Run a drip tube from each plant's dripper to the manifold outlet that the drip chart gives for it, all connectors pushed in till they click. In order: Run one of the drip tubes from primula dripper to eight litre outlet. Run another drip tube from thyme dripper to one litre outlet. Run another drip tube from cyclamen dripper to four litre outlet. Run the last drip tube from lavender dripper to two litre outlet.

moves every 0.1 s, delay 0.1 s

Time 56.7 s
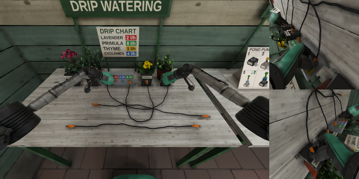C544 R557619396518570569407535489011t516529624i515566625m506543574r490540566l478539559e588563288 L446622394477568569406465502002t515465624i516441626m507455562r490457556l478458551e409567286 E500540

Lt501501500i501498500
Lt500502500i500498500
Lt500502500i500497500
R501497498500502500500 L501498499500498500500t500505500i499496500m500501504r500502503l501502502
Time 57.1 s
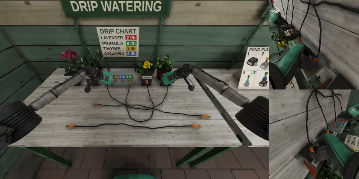C544 R557619396518570569407535489011t516529624i515566625m506543574r490540566l478539559e588563288 L446622395477568569406465502006t516468624i517438626m507455562r490457556l478458551e410567287 E500540

R501493494501507501500 L502496497501494499500m500501506r500503504l500501503
R505488488502513502500 L504492494502489498500m499500506r500502506l501502505
R510485482503517502500 L506490491502486498500t499501500m499502505l500501504
R520484477504518503500 L509487488503484497500i499500500m499500506
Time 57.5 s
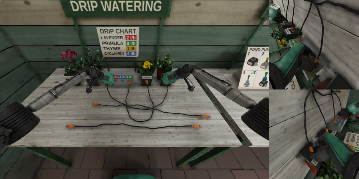C544 R558617394523570568406534497011t516529624i515566625m506543574r490540566l478539559e593562285 L447621394472568568406467495011t516472624i516435626m507456568r490460560l478460554e408567286 E500540

R528486472504519503500 L513487485503483497500m500500505r500500502l500500502
R536488470504520503500 L514487482503483497500r500500502
R538489471504520503500 L516486482503483497500r500500502l500500502
R540491472503520503500 L516488482503483497500r500500502
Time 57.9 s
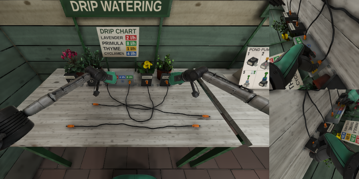C544 R571611382540567563408530527011t516529624i515566625m506543574r490540566l478539559e609559270 L452615387459566562409471470012t515472624i515434626m506457574r490460564l478460558e405570282 E500540

R540492473503520503500 L517489482503483496500r500500502
R541494473503520503500 L517491481503483496500l501500501
R541495474504519503500 L517492481503483497500
R542496474504519503500 L517493481503483497500
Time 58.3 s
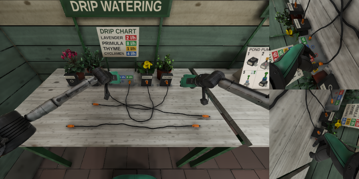C544 R585608372552566555416525549011t516529624i515566625m506543574r490540566l478539559e616556261 L457611381450566556416477451012t515472624i515435626m506457574r490460566l478460559e406573281 E500540

R542497475504520502500 L518493482503483497500
R543498475503520502500 L518494482503483497500
R542498475503520503500 L518495482503484498500
R543499475503520503500 L518497481503484497500
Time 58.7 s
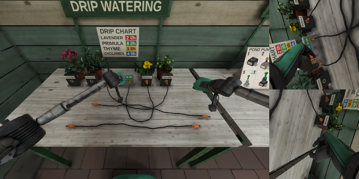C544 R605606360563565541434518573011t516529624i515566625m506543574r490540566l478539559e623548247 L465608372439566544431483430012t515472624i515435626m506457574r490460566l479460559e414578282 E500540

R543499475504520503500 L519497481503483497500
R543501475504520502500 L518498481503483497500
R543502476504520503500 L518499481503483498500
R543503476503520503500 L518502481503484498500
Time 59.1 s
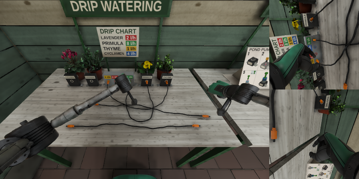C544 R622606350570566527455511589011t516529624i515566625m506543574r490540566l478539559e625541240 L472607365433567533448489415012t515472624i515435626m506457574r490460566l479460559e423582283 E500540

R544504476503520503500 L518503482503483497500
R542505477503519502500 L517505483503483497500
R539507478504519502500 L516507484503484497500e525504502
R533508482504519502500 L512509487502484497500
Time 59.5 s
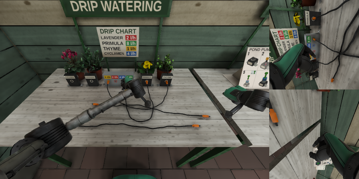C544 R637608341572568513477506597011t516529624i515566625m506543574r490540566l478539559e626536237 L478608358430568522466495406012t515472624i515435626m506457574r490460566l479460559e431584283 E500540

R526509485503518502500 L509509491502485497500
R518508490502515502500 L506508495502487498500
R511507494502511501500 L503506497502491499500
R505504497501507501500 L501503499501495499500
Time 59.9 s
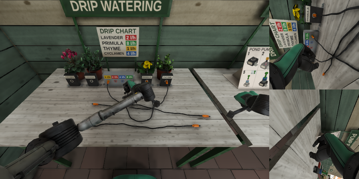C544 R649611334571570498503501600011t516529624i515566625m506543574r490540566l478539559e626537237 L482612353430570509487499401012t515472624i515435626m506457574r490460566l479460559e440585283 E500540

R501502499
L500500500500499500500
hold
hold
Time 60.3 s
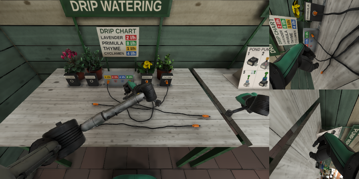C544 R650612333571571495507500600011t516529624i515566625m506543574r490540566l478539559e626537237 L482612353430571507490500400012t515472624i515435626m506457574r490460566l479460559e441586283 E500540

hold
B500507500
B501519499
B501535499
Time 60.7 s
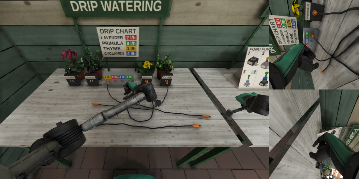C544 R649613333570571495507500600011t516529624i515566625m506543574r490540566l478539559e623537237 L482612353429570507490500400012t515472624i515435626m506457574r490460566l479460559e439585283 E500540

B502547499
R494495500 B502556499
B502561498
B502563498
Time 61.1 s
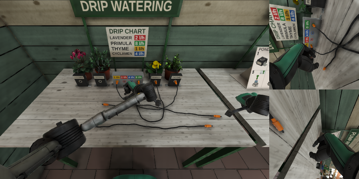C544 R650612333571571495507500600011t516529624i515566625m506543574r490540566l478539559e629537237 L482612353429571507490500400012t515472624i515435626m506457574r490460566l479460559e445585283 E500540

B502560499
B502553499
B501544499
B501532499
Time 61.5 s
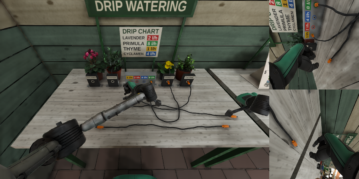C544 R651612333571570495507500600011t516529624i515566625m506543574r490540566l478539559e629537237 L483612353430571507490500400012t515472624i515435626m506457574r490460566l479460559e445585283 E500540

B501518500
hold
hold
hold
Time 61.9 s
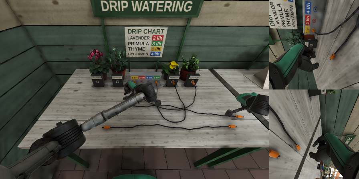C544 R650612333571570495507500600011t516529624i515566625m506543574r490540566l478539559e626537237 L483612353430571507490500400012t515472624i515435626m506457574r490460566l479460559e442586283 E500540

hold
hold
hold
hold
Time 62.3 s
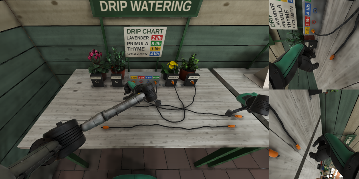C544 R650612333571571495507500600011t516529624i515566625m506543574r490540566l478539559e626537237 L482612353430571507490500400012t515472624i515435626m506457574r490460566l479460559e442586283 E500540

hold
hold
hold
R501506499 L499508498
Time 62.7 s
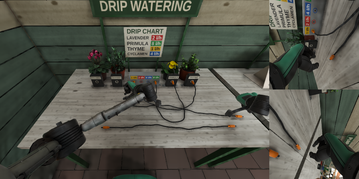C544 R650612333571571495507500600011t516529624i515566625m506543574r490540566l478539559e625537237 L482612353429571507490500400012t515472624i515435626m506457574r490460566l479460559e441586283 E500540

R502515499 L499517497
R502527499500501500500 L500529497
R501533500 L501535499500501500500
R500535499 L501537500
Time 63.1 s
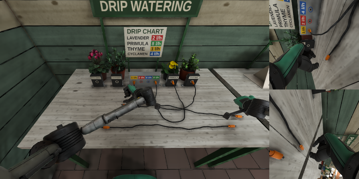C544 R651621333571571494508500600011t516529624i515566625m506543574r490540566l478539559e625542240 L482622352429570507490500401012t515472624i515435626m506457574r490460566l479460559e442588280 E500540

R500530499500500499500 L500532500
R499521500 L500523500500500501500
R499513500 L499515500
R500505500 L500506500
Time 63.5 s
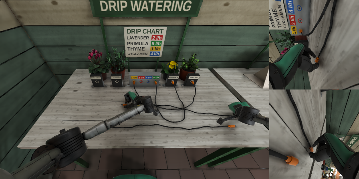C544 R651631333571570494508500600011t516529624i515566625m506543574r490540566l478539559e624548242 L482633352429570507490499401012t515472624i515435626m506457574r490460566l479460559e443590278 E500540

hold
Ri500501500
Rt500505499i500496499m500500499r500500499 L500500500
Rm500500497r500500497l501501497
Lt500494500i501507500
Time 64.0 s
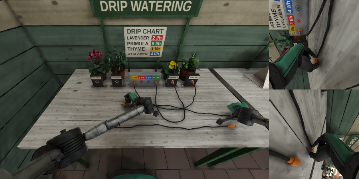C544 R651631333571570494508500600008t515531624i515564625m506543574r490540565l478539559e624548242 L482633352429570507490499401012t515472624i515435626m506457574r490460566l479460559e443590278 E500540

R500500500m500500497r500500497
Rm500500497r500500497l500500498 Li501507500
Ri500499500m500500497l500500498 Lt500495500i501508500
Rt500501500m500500497r500501498 Lt500499500i500503499
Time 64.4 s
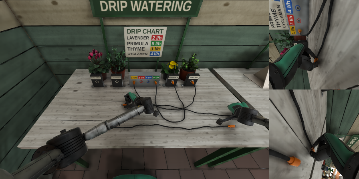C544 R651631333571570494508500600004t515534623i516562624m506543570r490540561l479540556e624548242 L482633352429570507490499401004t515467625i516440626m506457574r490460566l479460559e443590278 E500540

Rm500501498 Lt501495498i501507497r500500499
R500500500500501500500i500499500 Lt502491497i502510496m500500497r500500497l500500498
Rt500501500 Lt501492498i501507498
R500498500 L500498500t501494498i501505498m500500497r500500497l500500497
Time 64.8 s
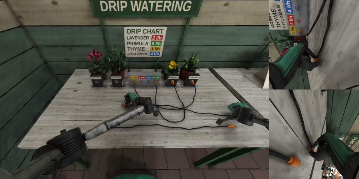C544 R651631333571570494508500600004t515534623i515562624m507544567r490541560l479540555e624549242 L482633352429570507490499401002t515467624i516442626m506456572r490460564l479460558e443590278 E500540

R500495500t500502500i500498500 L500496500m500500497r500500497
R499490499 L500491498m500500497r500500497l500500498
R498485496500499500500 L499484495499501500500m500500497r500499498l500499498
R495479492t500502500i500497500 L497476489
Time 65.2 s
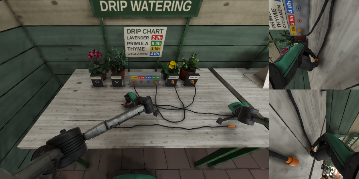C544 R651629333571570494509500600003t515535624i515561625m507544567r490541560l479540554e624546241 L482631351429570507490499401002t515466624i516442625m506456569r490460561l478460556e442590278 E500540

R493472488500498500500 L494469483499502500500e483498501
R489467484499497500500t500503499 L491465474499503501500i501506499m500500499r500499499e478499499
R486466480499496499500t501504499i501496499r499500499l500501499 L487464466499503501500t500493498i501508498m500500498l500500499e474501496
R481469476499495499500t500505499i501494498m500500499 L483467460499504501500t500492498i501509497r500499498l500500498e471503492
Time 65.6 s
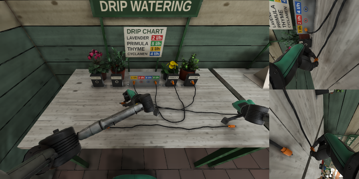C544 R648620329571570496506500600003t515535624i515561625m507544567r490541560l479540554e625538237 L481620345429570508487498401002t516466624i516441626m506456568r490459560l478459555e437590278 E500540

R477473474499494500500t500506499i501493498m500500498r500501498l500501498 L478472456498505502500t500491498i501510497m500499497r500499497l500499498e469505487
R471477475498493500500t500507498i501492498m500500497r500501498 L472477456498505502500t501490497i502511496l500499498e471512475
R464482477498493499500t500508497i501492497r500501498l500501498 L465482458497506502500t501488497i502512496m500499498e471517464
R457486482497492499500t500509497i501491497m500501498r500501498 L460487465497507503500r499499499l500500499e466512462
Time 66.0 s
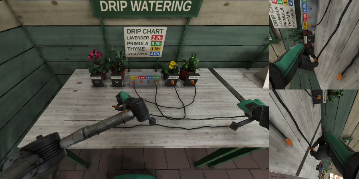C544 R637608318572569502496502600001t515536624i516560625m507544565r490542558l478541552e624521228 L471608327429569513479496402002t515466624i516442626m507455564r490457557l478458552e422594268 E500540

R450489489497491499500t501509497 L456490476497508503500m500500499
R446491498497489499500t501510497i502491497m500500499 L456492489497508503500
R444495506497488499500m500500499 L458495501497509503500
R446497512497488499500 L462497509496510503500t500493497i501508497r500500499
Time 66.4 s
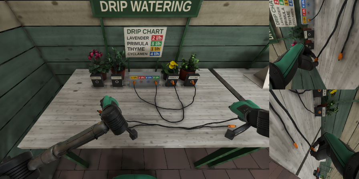C544 R620604315573568508485505599002t515536624i516560625m507545564r490543556l478542551e624519228 L457604319429568517469492405002t515466624i516442626m507455563r490457557l478458551e409594259 E500540

R447497516497487498500 L465497515496511503500t500496498i501505498m500500501r500501500l501500500
R448497519497486498500 L469497520496512503500r500501501l501500501
R449497522497484498500 L472497524496513503500t500494498i501507498m500501502r500501502
R451497525497483499500 L475498526496514503500t500492498i501508498r500500501
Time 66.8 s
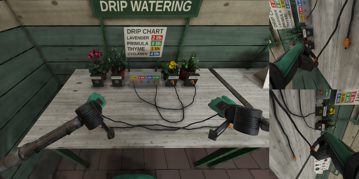C544 R596602322572567519465511593001t515536624i516560625m507545563r490543556l478542551e626535236 L441603326430566526454485413003t515467624i516442625m507455564r490458557l478459552e391583252 E500540

R452497527496483499500 L477498528496514503500t500491498i501509497m500500499
R453497528496483498500 L479498529496515503500t501490498i502510497r500499499l500500499
R453497529496483498500 L481498531496515503500t501489497i502511496r500499498
R454497530497482498500e483534533 L484498532496515503500i502512496m500500499
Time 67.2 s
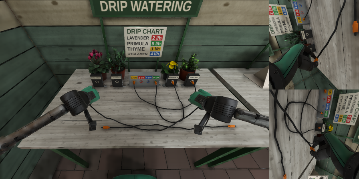C544 R577601333568566532445517582001t515536624i516560625m507545563r490543556l478542551e622553247 L432602337433565535439477424002t515466624i516442626m507455564r490457557l478459552e384574251 E500540

R455497531497482498500e480528534 L486498532495515503500
R456498532497482498500e478524535 L488498532495515503500
R457498533497483499500 L490498532496515503500
R458500534496483499500 L493501532496515503500
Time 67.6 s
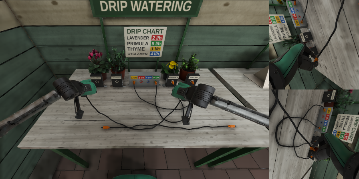C544 R559600346561566544428522566001t515536624i516560625m507545563r490543556l478542551e613563261 L427601350438565544426470440002t515466624i516442626m507455563r490457556l478459551e383571255 E500540

R459499535496483498500 L496500533496515503500
R459501537497482498500 L499501533496515503500
R460502538497482498500 L502502532496515503500
R462504538497483499500 L504504532496515503500
